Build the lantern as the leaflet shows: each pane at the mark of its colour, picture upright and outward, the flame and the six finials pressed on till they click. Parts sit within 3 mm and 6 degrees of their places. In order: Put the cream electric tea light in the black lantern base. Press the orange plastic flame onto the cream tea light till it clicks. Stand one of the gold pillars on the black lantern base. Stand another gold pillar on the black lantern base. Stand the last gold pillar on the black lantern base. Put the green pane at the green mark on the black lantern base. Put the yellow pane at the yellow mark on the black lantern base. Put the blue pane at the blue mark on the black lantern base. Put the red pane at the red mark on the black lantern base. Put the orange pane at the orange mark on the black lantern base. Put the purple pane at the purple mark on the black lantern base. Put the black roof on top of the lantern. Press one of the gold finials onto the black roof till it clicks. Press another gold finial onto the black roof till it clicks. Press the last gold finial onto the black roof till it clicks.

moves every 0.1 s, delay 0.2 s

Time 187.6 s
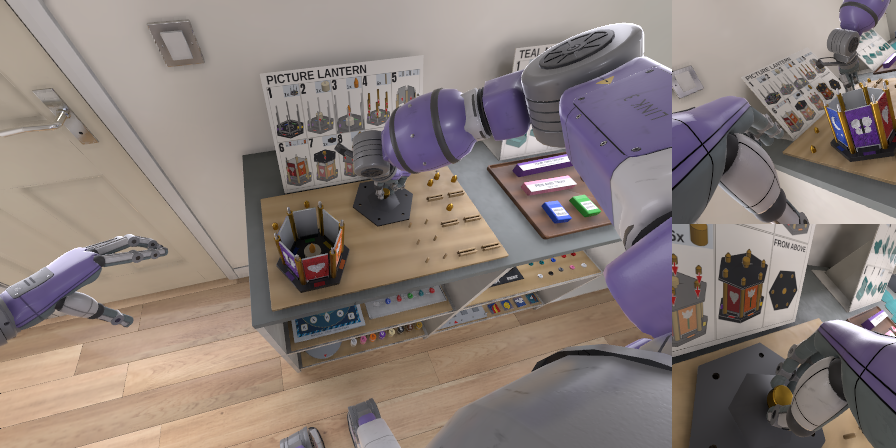C555 R532628370500600500572500569016t515531624i524562625m506562625r490541558e566535322 L422599292538588527466540415096t515512623i521394624m504394625r487393622e416590195 E479555

R500448500
R500444500
R497448497
R492455492e504476497
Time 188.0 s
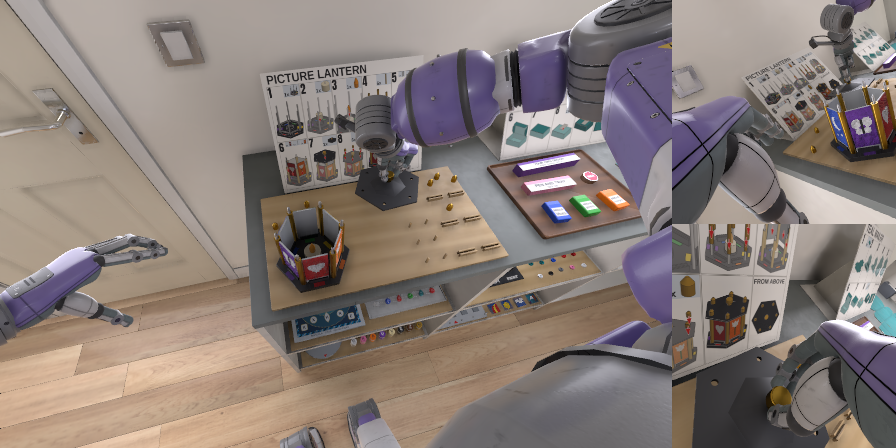C555 R532610370500600500572500569015t515532624i524562625m506562625r490542556e571527321 L422599292538588527466541415096t515512623i521394624m504394625r487393622e416590195 E479555

R483467484
R471480473
R464493465
R460497462
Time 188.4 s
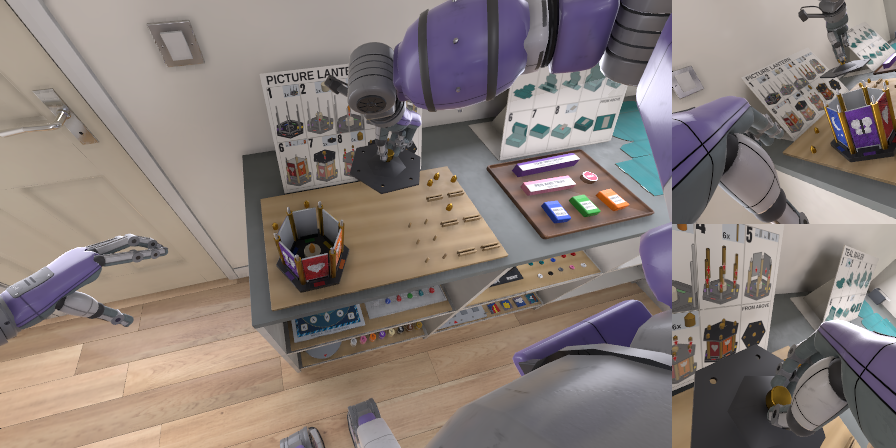C555 R524592363500600500572500569015t514532624i524562625m506562625r490542556e572517321 L421599292538588527466540415096t515512623i521394624m504394625r487393622e416590195 E479555

R459499462
R460499461
R459498460e460499507
R460498461e455493504
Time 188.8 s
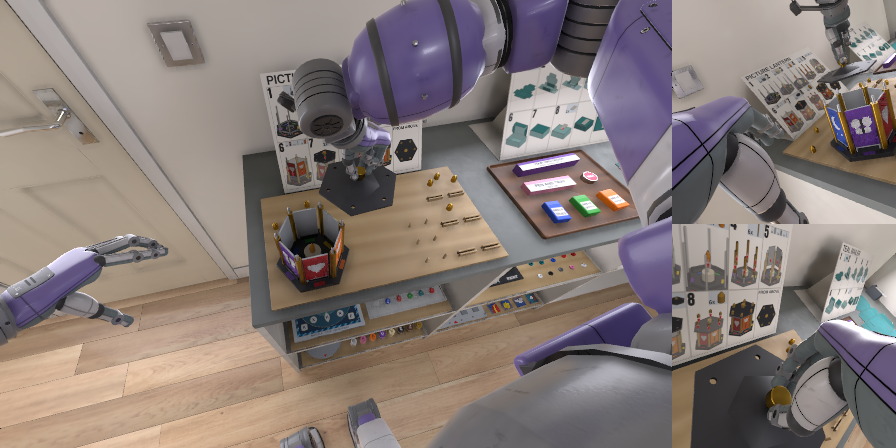C555 R507591345500600500572500569015t514532624i524562625m506562625r490542556e558517324 L422599292538588527466540415096t515512623i521394624m504394625r487393622e416590195 E479555

R461499463e453490501
R465498467e455487497
R475499476e466488495
R486499486e481493496
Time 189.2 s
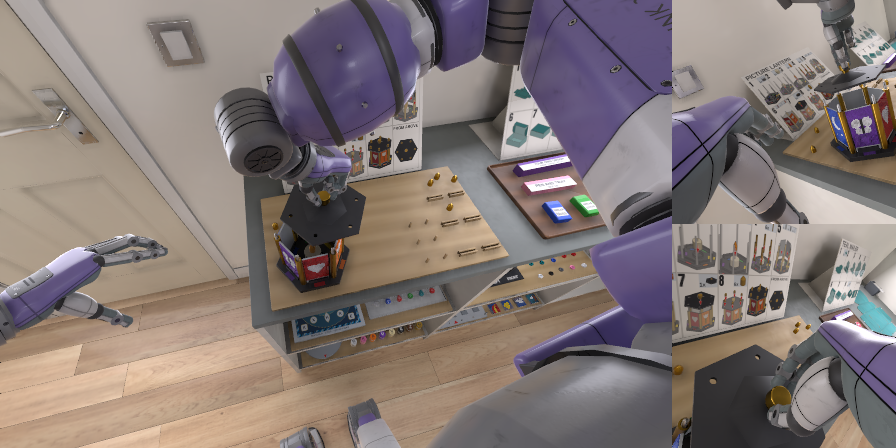C555 R492591331500600500572500569015t514532624i524562625m506562625r490542556e543514325 L422599292538588527466540415096t515512623i521394624m504394625r487393622e416590195 E479555

R495503495e493501499
R499509499t505529488i497485494r500501500e497505501
R500509500
hold
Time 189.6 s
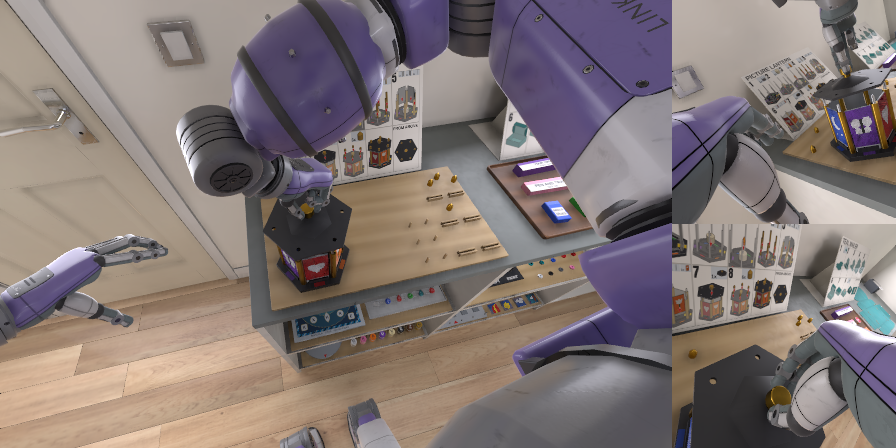C555 R486592325500600500572500569015t514532624i524562625m506562625r490542556e533512324 L422599292538588527466540415096t515512623i521394624m504394625r487393622e416590195 E479555

R500500500
hold
hold
R500500500500501500500
R500501500501503500500
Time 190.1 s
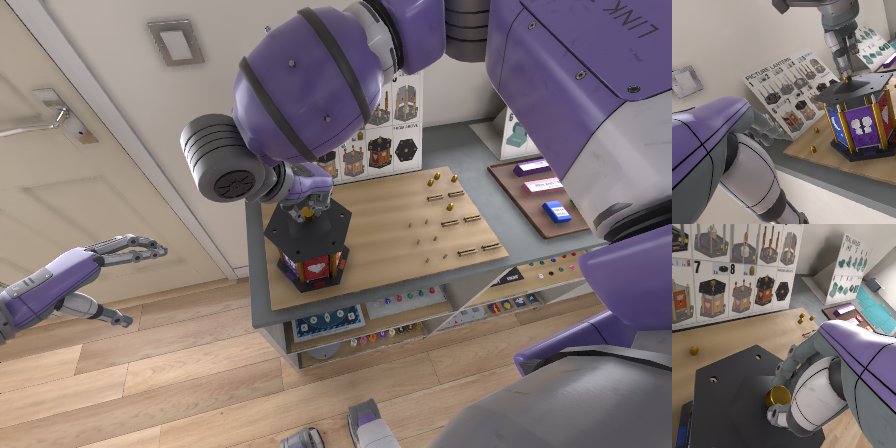C555 R486593325500600500572500569015t515532624i525563625m506562625r490543556e532513324 L422599292538588527466540415096t515512623i521394624m504394625r487393622e416590195 E479555

R500502500501503500500
R501503500501503500500
R501505500
R500507499
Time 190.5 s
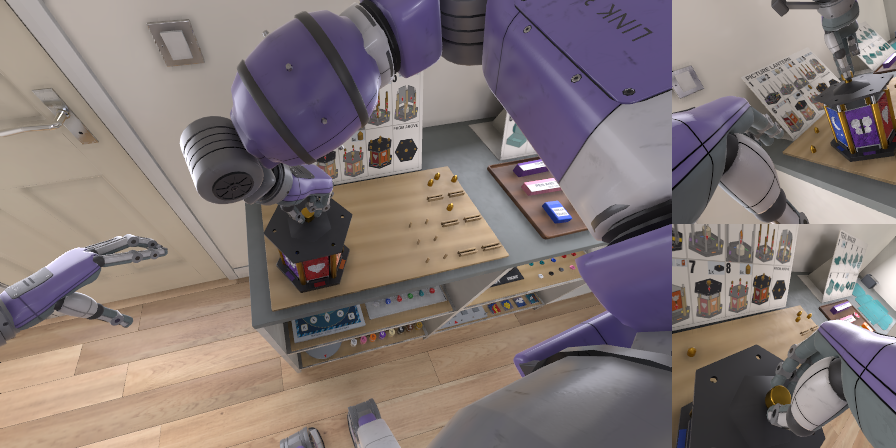C555 R486594325500600501575499566015t515532624i525563625m506562625r490543556e531514324 L422599292538588527466540415096t515512623i521394624m504394625r487393622e416590195 E479555

R500508499
R500508500
R500506500
R500504500
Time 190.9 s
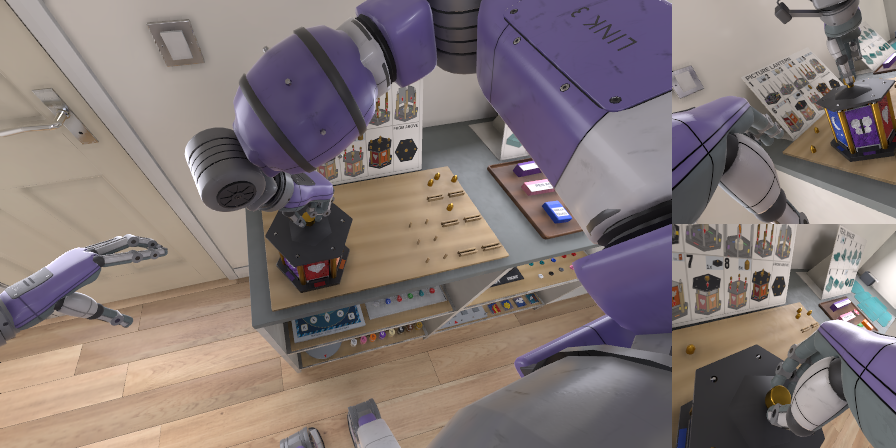C555 R486598325500600501575499566015t515532624i525562625m506562625r490543556e530516324 L422599292538588527466540415096t515512623i521394624m504394625r487393622e416590195 E479555

R500502500
R500501500
hold
Ri496484494
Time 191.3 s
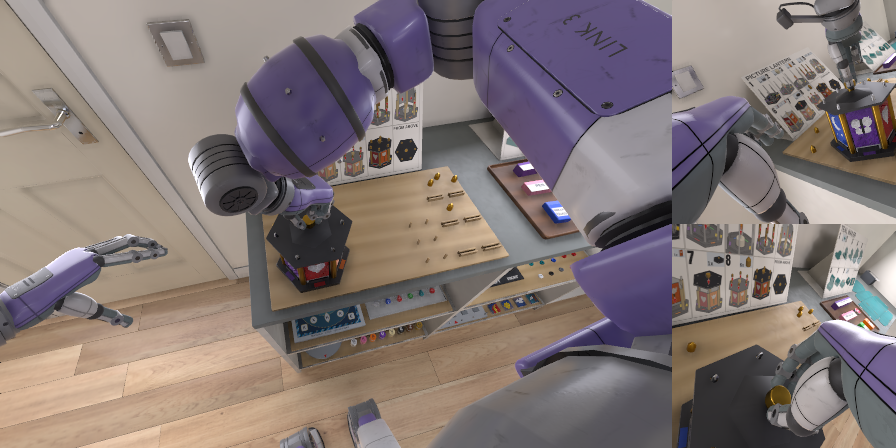C555 R486599325500600501575499566015t515532624i524563625m506561625r490543556e530517324 L422599292538588527466540415096t515512623i521394624m504394625r487393622e416590195 E479555

Rt503522492i497488496m500489495
Rt501508498i499496499m500496499
Rt500499500i501500500m500501500
Rt500499500i501501500m500501500
Rt500499500i500502500m500502500
Rt500498500i500502500m500502500
Rt500494500i499506500m500507500r500499502
Rt500493500i499507500m500508500r500499505
Rt500495500i499505500m500506500r500497506
Ri500501500m501502500r500498507
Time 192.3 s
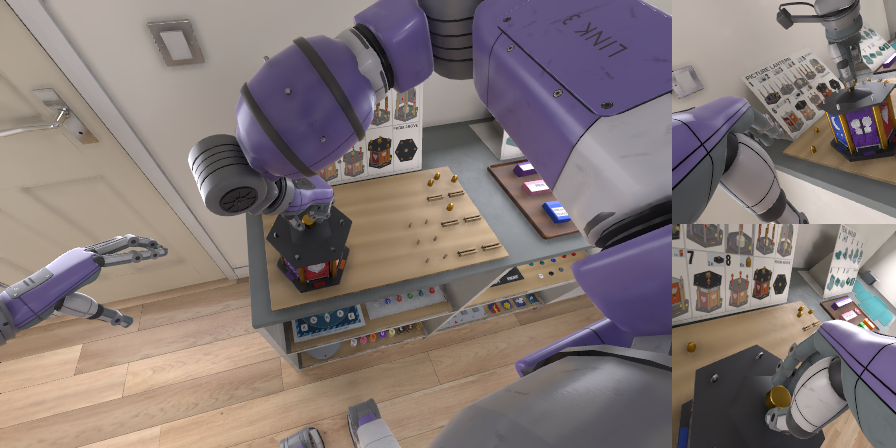C555 R486599325500600501575499566024t515527625i525567625m506566626r490543556e530517324 L422599292538588527466540415096t515512623i521394624m504394625r487393622e416590195 E479555

Ri500499500r500499505
hold
R500499500r500500502
hold
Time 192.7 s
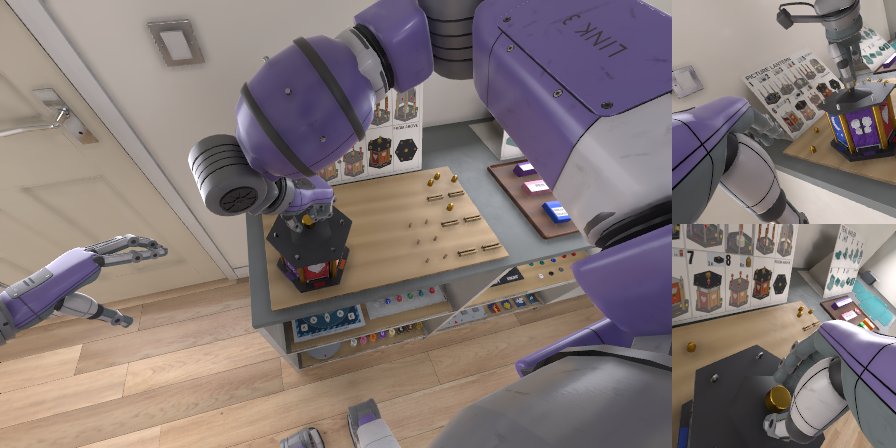C555 R486599325500600501575499566034t515522624i524571625m507571626r490540565e530517324 L422599292538588527466540415096t515512623i521394624m504394625r487393622e416590195 E479555

R500497500
R500492500
R500484500
R500472500
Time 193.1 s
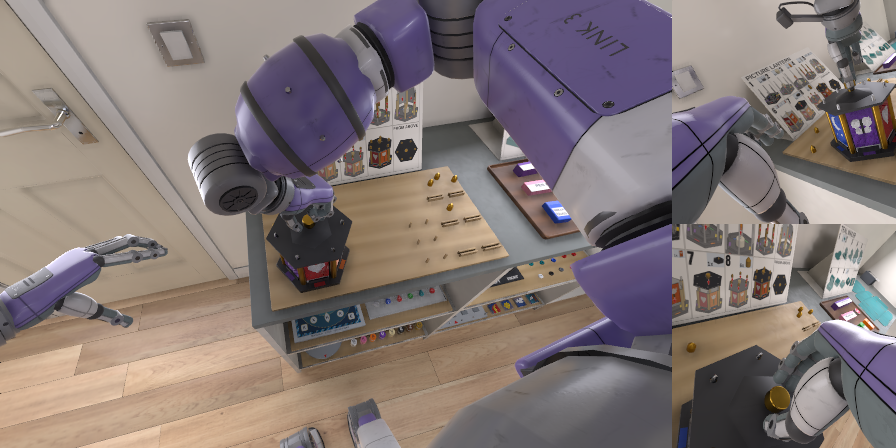C555 R486599325500600501575499566034t515522625i524571625m507571626r490540566e530517324 L422599292538588527466540415096t515512623i521394624m504394625r487393622e416590195 E479555

R500464500e505470495
R500470500e504469494
R500480500e502479495
R500490500
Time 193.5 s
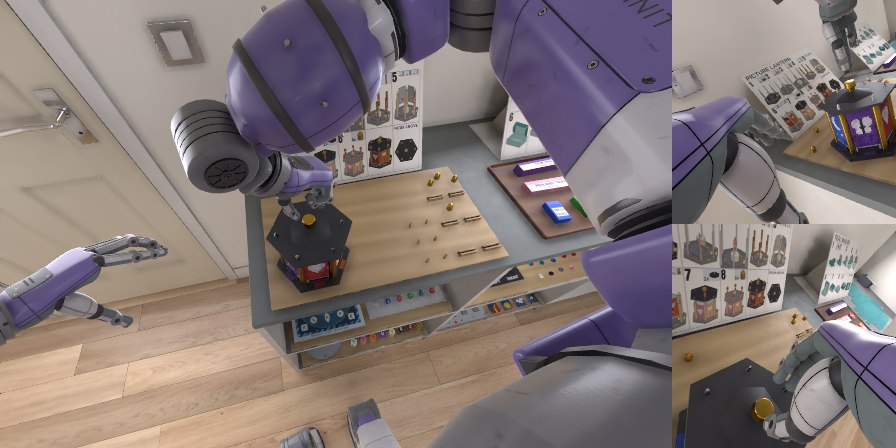C555 R486586325499600502575499566034t515522625i524571625m507571626r490540566e532506322 L422599292538588527466541415096t515512623i521394624m504394625r487393622e416590195 E479555

hold
hold
hold
R500487500t500501500m500498499
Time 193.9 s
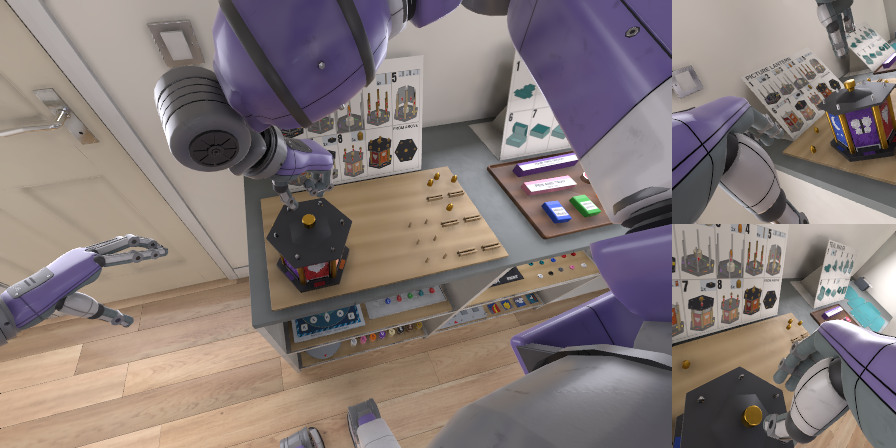C555 R486582325500600501575499566034t515522625i524571625m507571626r490540566e533503322 L422599292538588527466540415096t515512623i521394624m504394625r487393622e416590195 E479555

R499477501t501509498i499496499m499495498r500500499e503481494
R494483506t500503500i500498500m500497500r500500501e496479492
R487497511t500506499i500498500m500498500r500500499e489491495
R479511519499499500500t501514496i499493498m500494498r500500498e484513502
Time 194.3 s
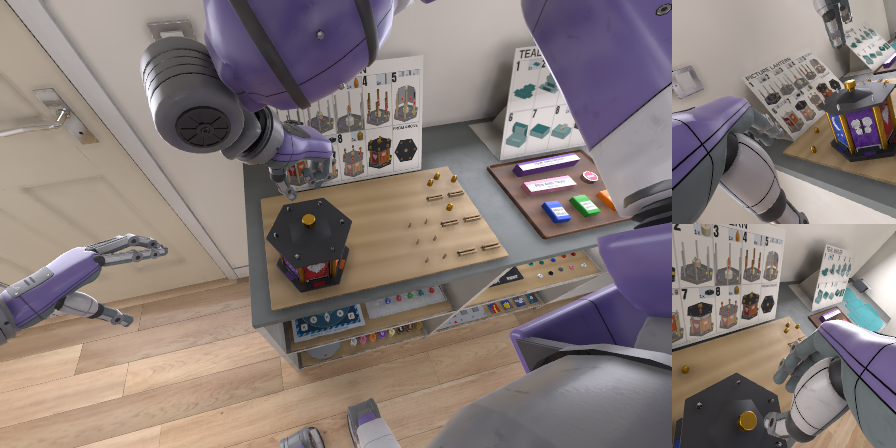C555 R485576326500600501575499566025t515528624i524568625m506567624r490540566e532498320 L421599292538588527466541415096t515512623i521394624m504394625r487393622e416590195 E479555

R472522525t500500501i499500500m500499500r500501500e479525504
R469529528500498500500t501507498i499496499m500495499r500500499
R468529529t499492502i501503501m500503501r500500502
R469530528500498500500i501501501m500502501
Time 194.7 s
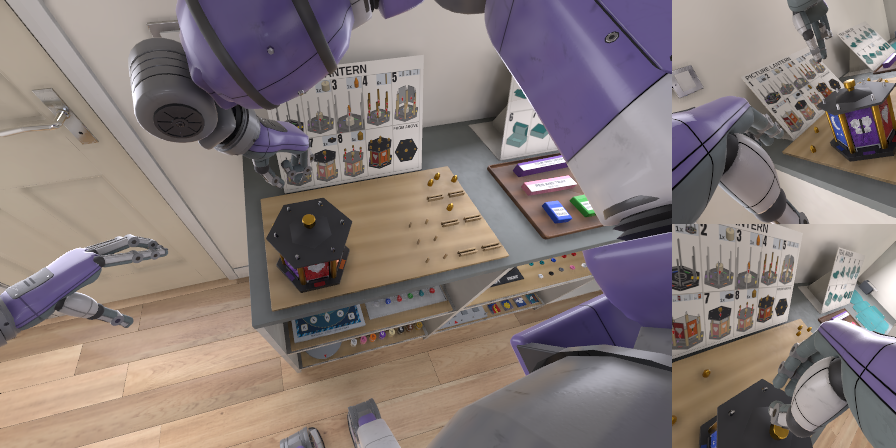C555 R474583336500600500574500567017t516533623i523566624m506565624r490541565e523505320 L422599292538588527466540415096t515512623i521394624m504394625r487393622e416590194 E479555

R471532525t499493502r500500501
R479535519501499501500
R487537512501499501500e485533495
R493540506e494540498
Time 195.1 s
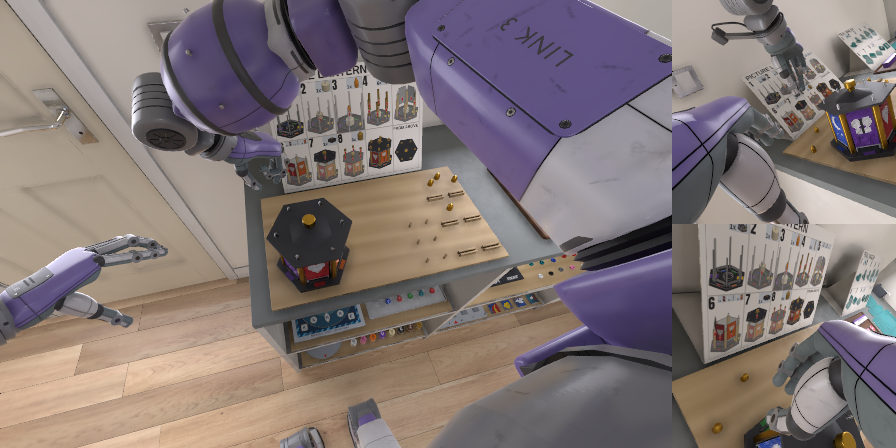C555 R463596346501600499573500568024t515528624i524567625m506566625r490540566e513515318 L422599292538588527466540415096t515512623i521394624m504394625r487393622e416590195 E479555

R498542501e500545498
R500543500e502545496
R501541500e501541492
R500535499e499533491
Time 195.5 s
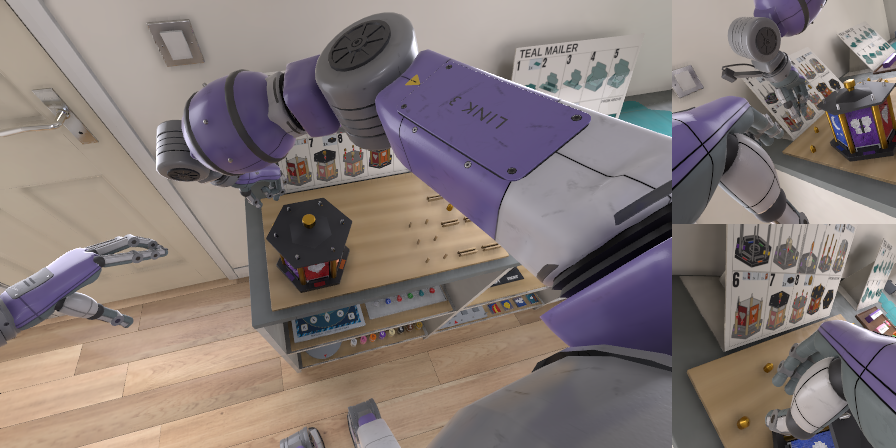C555 R460615348500600499573500568025t515527625i524567625m506567625r490540566e509537316 L422599292538588527466540415096t515512623i521394624m504394625r487393622e416590195 E479555

R500526500e499525491
R500521500e499520493
R500515500e499513495
R500509499e500508497
